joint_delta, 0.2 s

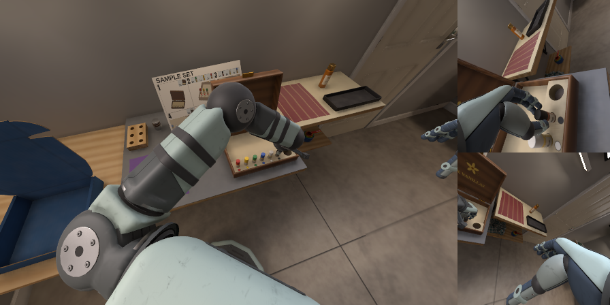R joints 160 52 56 111 77 -16 -35, 458 -279 383, -1 0 -100, 100 0 -1, 81, tips 13 -10 103, 18 89 104, 3 90 105, -11 90 102. L joints 114 -15 34 77 41 2 10, 590 -4 74, -1 3 -100, -100 -9 0, 19, tips 14 -21 104, 21 -54 105, 6 -52 105, -9 -36 47. Torso joints 787. Base. Head 24 55. Camera 121 27 650, 52 23 -82, 41 -91 0

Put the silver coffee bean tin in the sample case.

L500500500500500500500511t499504500i499494500m500492499r500502506 B500500500
